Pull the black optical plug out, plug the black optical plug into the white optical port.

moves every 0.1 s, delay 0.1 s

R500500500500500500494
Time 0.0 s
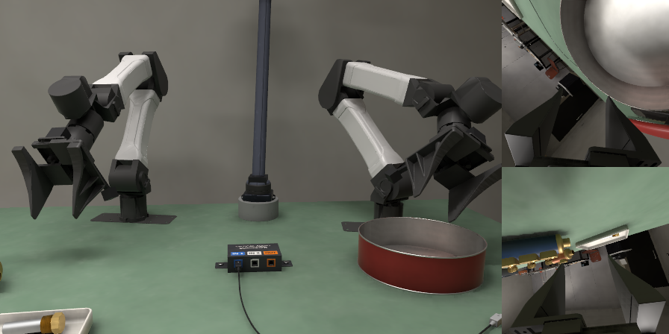C510 R422546417493553416599492487075 L578547413467556424582557506075

R502500500501500500500
R505500500503499500494
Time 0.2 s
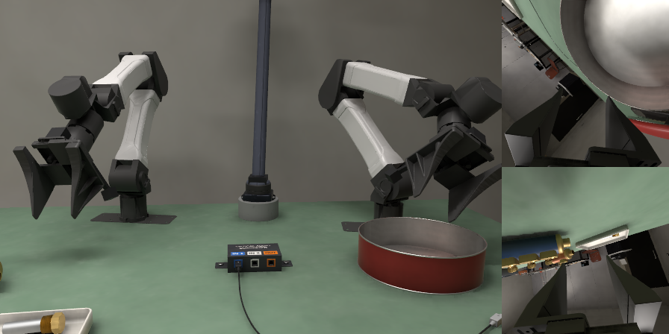C510 R422546417493553416599492487069 L578547413467556424582557506075

R512501499506498501500
R522501497509497501494
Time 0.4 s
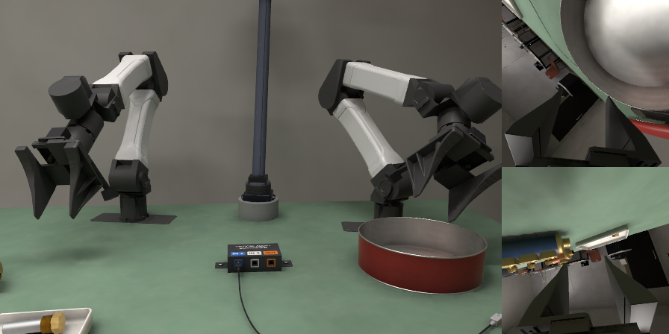C510 R423546417494554416599492488063 L578547413467556424582557506075

R533500495511496501500
R542500494512497501494
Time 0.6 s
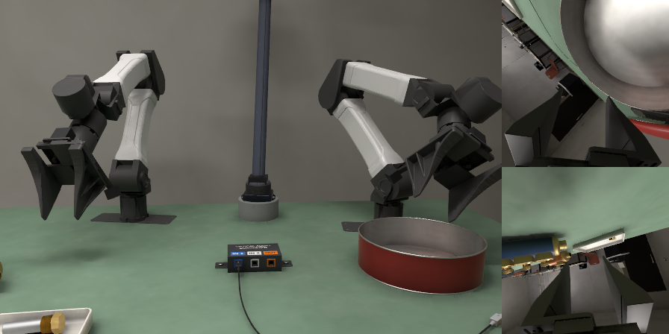C510 R426546417496557418599493490057 L578547413467556424582557506075

R551502493514498502500
R559504493515499502494
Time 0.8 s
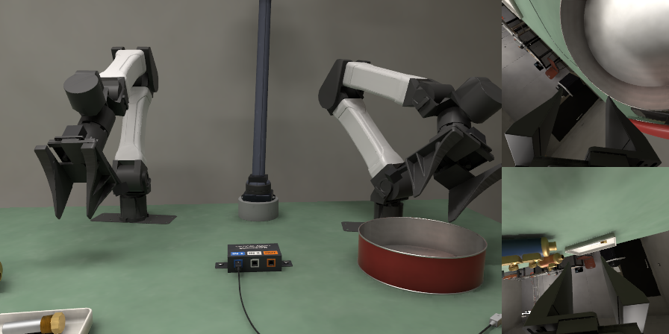C510 R436546415501561421600494496051 L578547413467556424582557506075

R564505492515501503500
R567505492514502503494
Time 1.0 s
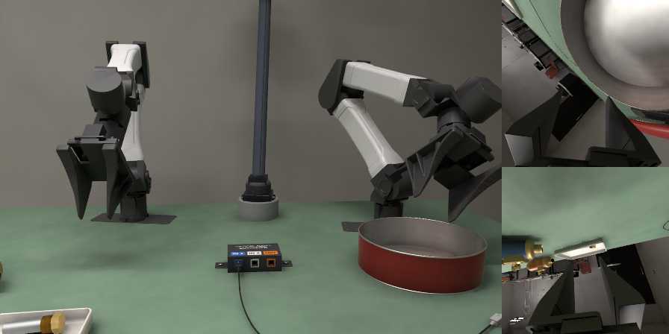C510 R447546413504567425600495500045 L578547413467556424582557506075

R568506493514503503500
R569507493514503503494
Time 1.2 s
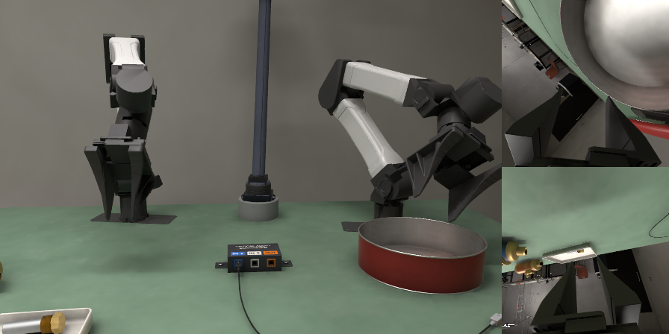C510 R459547411505571430600496502039 L578547413467556424582557506075

R568509494514503503500
R566511494514502504496
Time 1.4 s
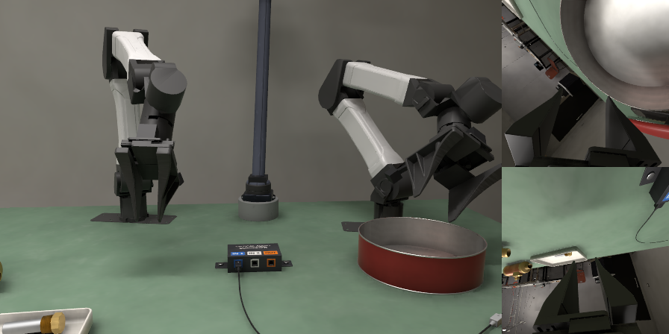C510 R471547409505575434600496504033 L578547413467556424582557506075

R562515495514501504500
R557517496515501504500
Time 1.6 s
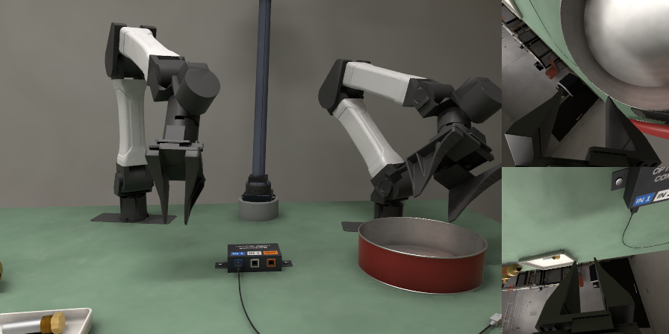C510 R482548408506578438600496505029 L578547413467556424582557506075

R548519498514500504500
R538520500513500504500
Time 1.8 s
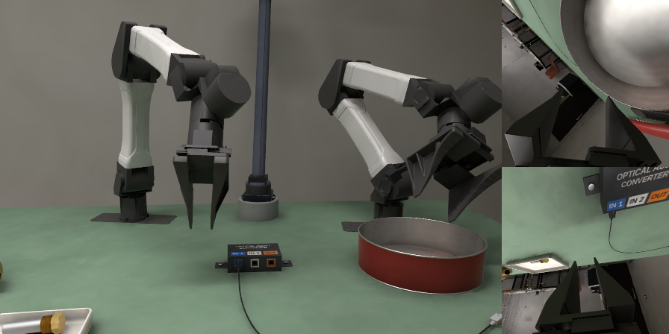C510 R489550406506581441600497506029 L578547413467556424582557506075

R527519502511500504500
R517517504510500504500
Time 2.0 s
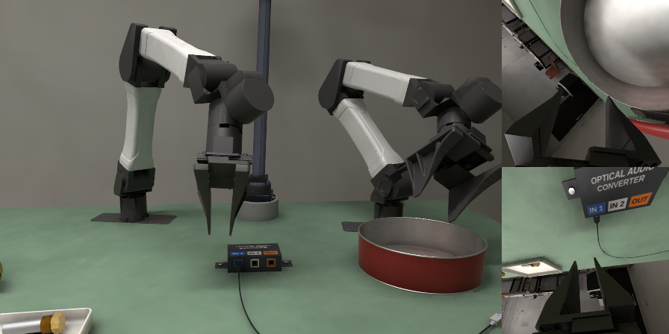C510 R496552405505583445600498506029 L578547413467556424582557506075

R510514504
hold
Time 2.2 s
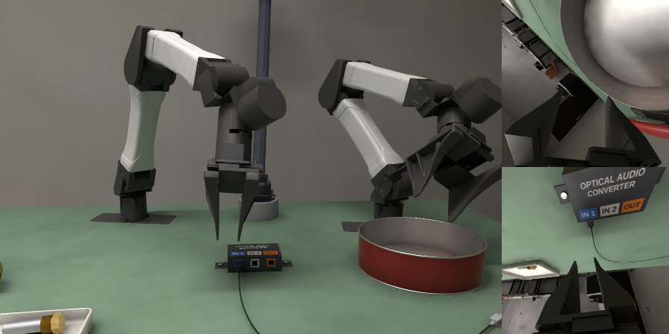C510 R498554405504586449600499506029 L578547413467556424582557506075

hold
R503504504
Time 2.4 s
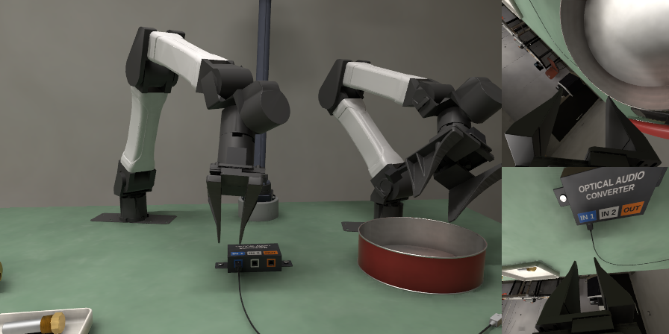C510 R498555406503586450600500506029 L578547413467556424582557506075

hold
hold
R510502503500499496500
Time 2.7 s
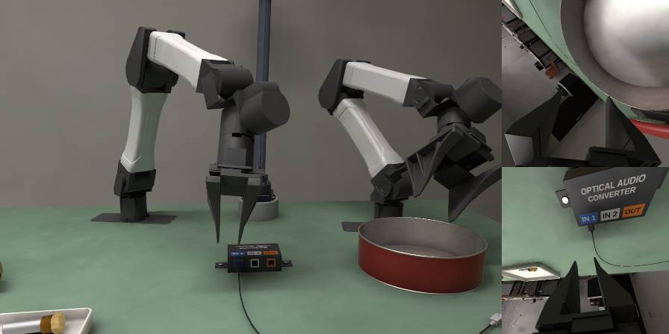C510 R498555406502587450600501506029 L578547413467556424582557506075

R515502504498499492497
R519510507498498489500
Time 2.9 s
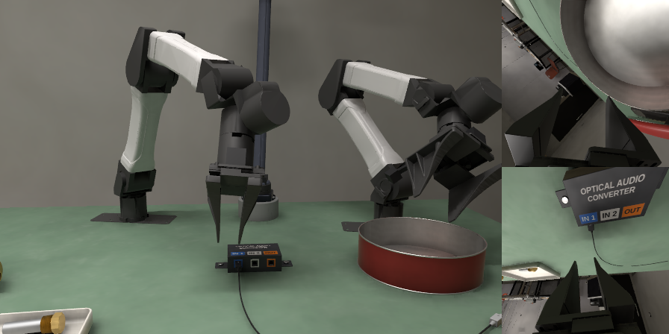C510 R499555406503586450600500506028 L578547413467556424582557506075

R521520510498498488496
R519531512500497489500
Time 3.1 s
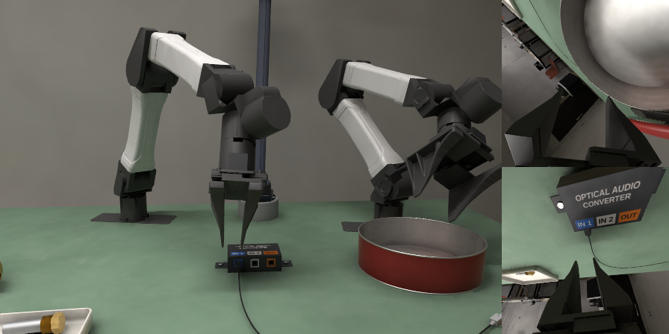C510 R500559408506587451600497507024 L578547413467556424582557506075

R516536510501498491500
R509532505501498493500
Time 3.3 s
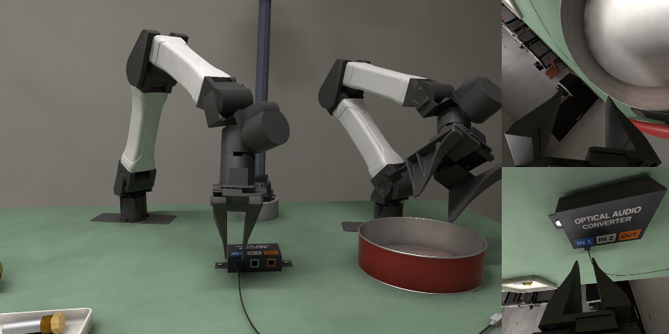C510 R501565410508588453600495508024 L578547413467556424582557506075

R501525500501499495500
R498518498501500497500
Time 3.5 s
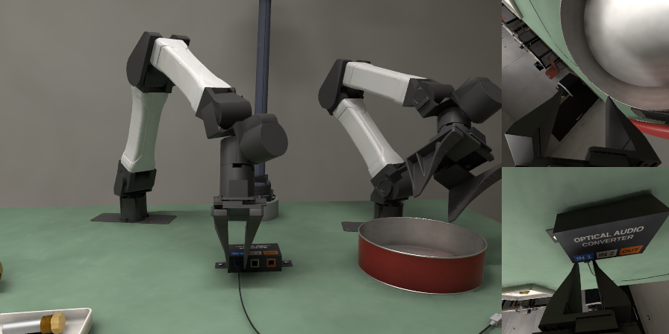C510 R501568411510588453599493508024 L578547413467556424582557506075

R497513499
hold
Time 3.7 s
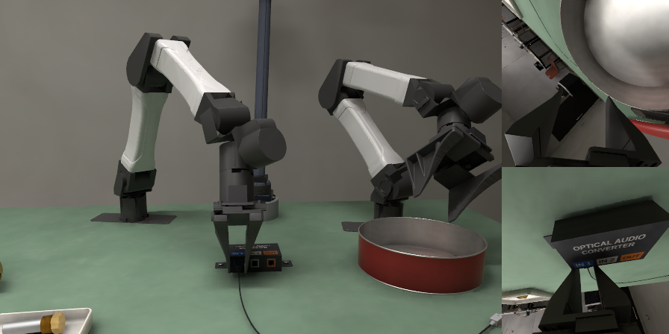C510 R501570411511588453599491508024 L578547413467556424582557506075

hold
hold
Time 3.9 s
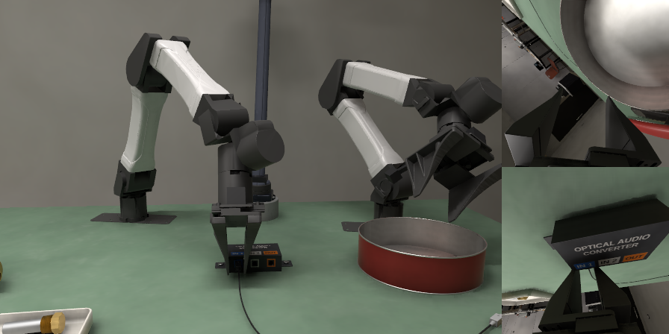C510 R500570411511588453599491508024 L578547413467556424582557506075

hold
R499506500501500500476
hold
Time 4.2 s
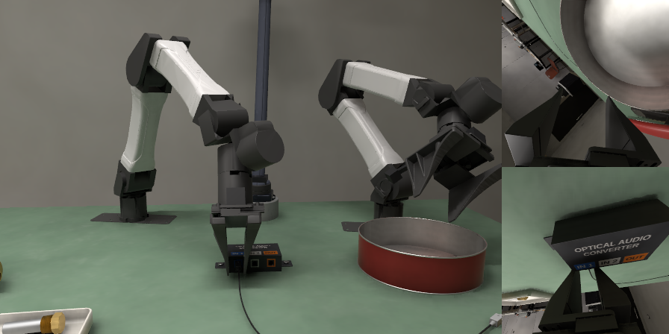C510 R500570411512587453599491508024 L578547413467556424582557506075

hold
hold
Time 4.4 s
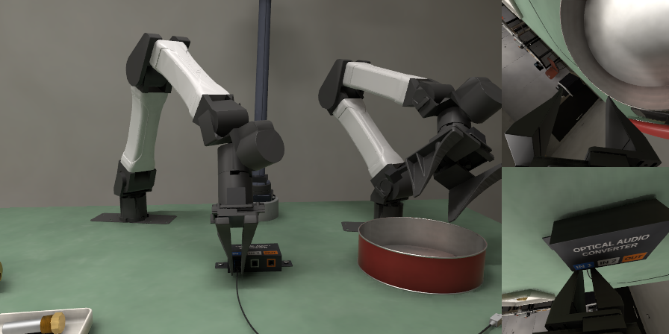C510 R501570411513587453599490508009 L578547413467556424582557506075

R496506499
R499499492497501500500
R502493485493502498500
R503491483493503498500
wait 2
R508482466486506497500
R512472448478509495500
R511460429471512492500
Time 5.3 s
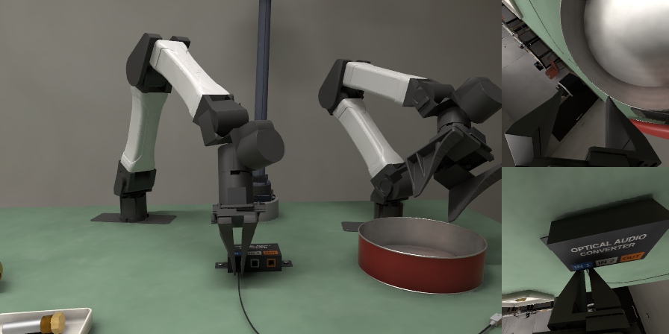C510 R501570410513587453599490508009 L578547413467556424582557506075

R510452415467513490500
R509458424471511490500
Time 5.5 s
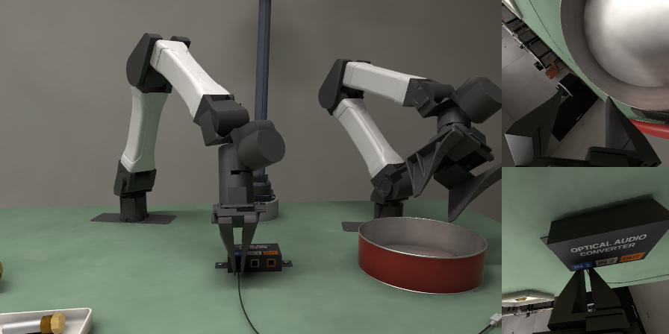C510 R501570410511587452599491507009 L578547413467556424582557506075

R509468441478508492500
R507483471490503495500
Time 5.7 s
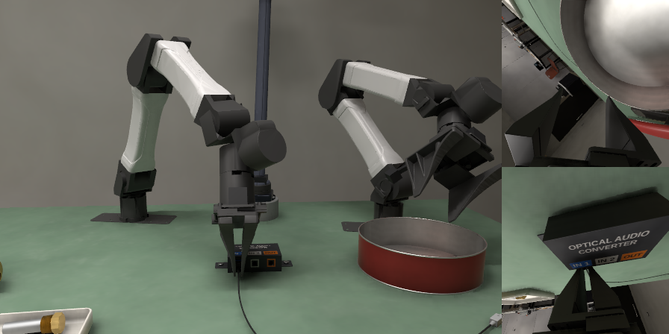C510 R501567402511582443599489504009 L578547413467556424582557506075

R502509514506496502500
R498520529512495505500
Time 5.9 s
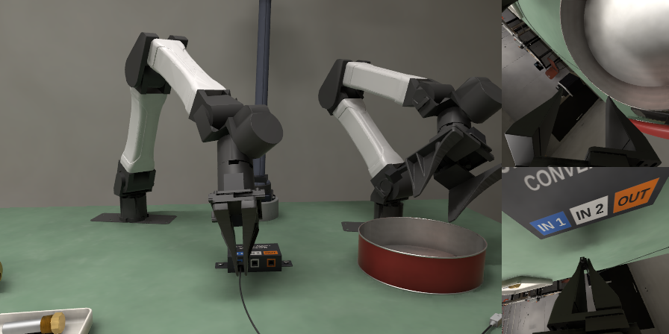C510 R503562396513576437599484502010 L578547413467556424582557506075

R497520527512495505500
hold
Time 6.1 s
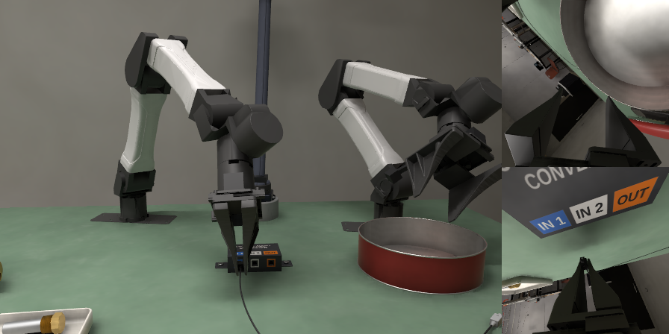C510 R503564398513579440599486503009 L578547413467556424582557506075

hold
hold
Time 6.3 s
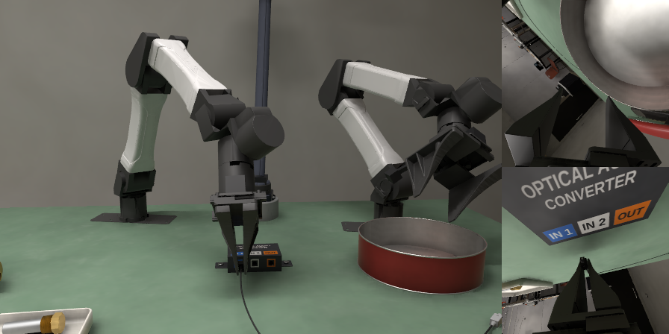C510 R503565400513580442599487504009 L578547413467556424582557506075

hold
R505508509
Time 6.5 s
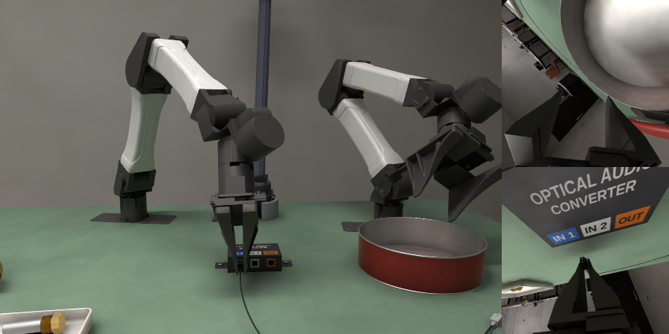C510 R503565401513581443599487504009 L578547413467556424582557506075

R511507510503499501500
R514509513504499503500
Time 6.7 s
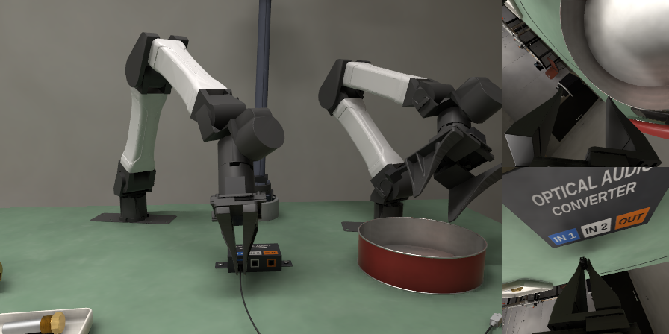C510 R503565401513581443599487504009 L578547413467556424582557506075

R516510514505499505500
R515512515505500506500
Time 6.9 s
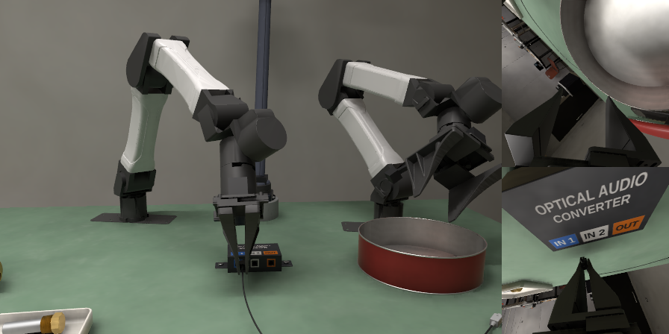C510 R504566403513582444599487505009 L578547413467556424582557506075

R511512515506500506500
R508512516506500505500
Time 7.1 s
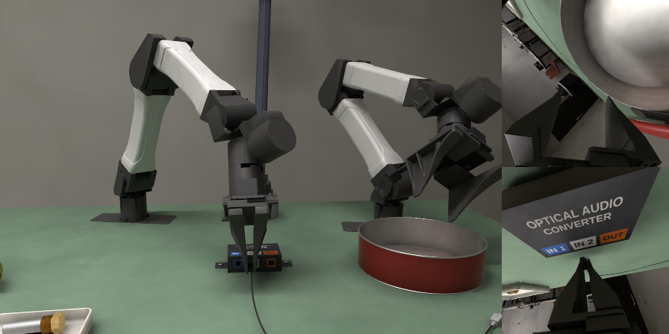C510 R508566405513583446599489507009 L578547413467556424582557506075

R505510514506499504500
hold
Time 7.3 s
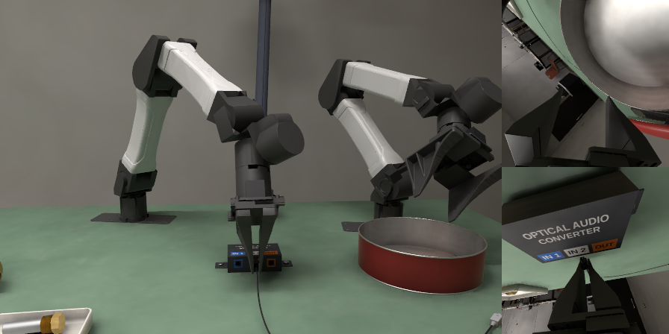C510 R509568407512585448599490507009 L578547413467556424582557506075

R503505504503500501500
hold
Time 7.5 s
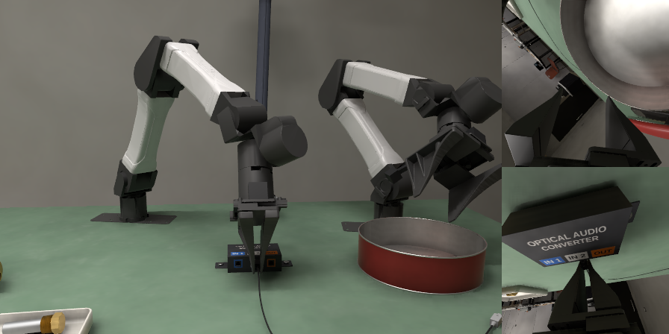C510 R509568408511585449599491508009 L578547413467556424582557506075

hold
hold
R498509503503500502500
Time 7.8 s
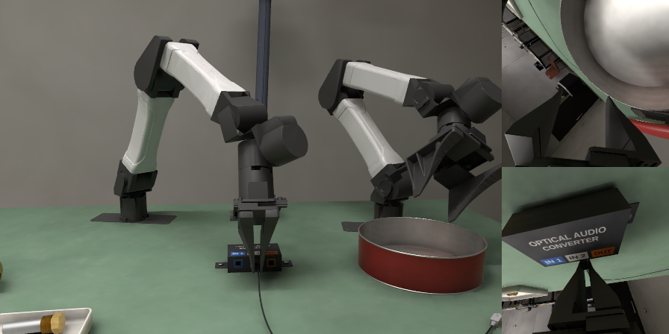C510 R509568408511586450599491507009 L578547413467556424582557506075

R494512505505500503500
R494513506
R495513508506499503500
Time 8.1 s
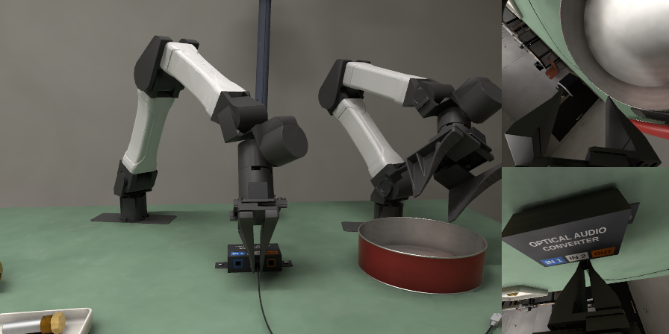C510 R509568408511586450599492507009 L578547413467556424582557506075

R497513510506499503500
R497514511507499503500
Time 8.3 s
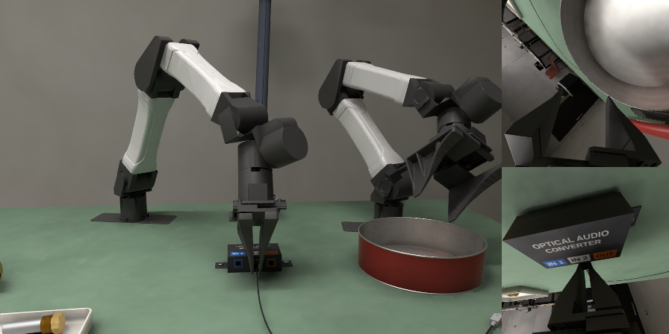C510 R508569409510587451599492507009 L578547413467556424582557506075

R497515512507498503500
R496516513508498504500
